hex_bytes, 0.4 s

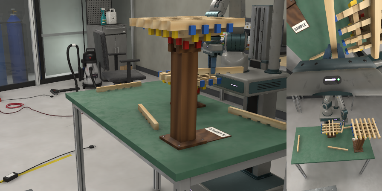R 303 303 1548, 0 100 -1, -20 1 98, 17. Base. Camera 1293, 0 26 97, 100 1 0

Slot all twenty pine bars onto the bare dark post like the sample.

91CC018618018014F3FFF800800800
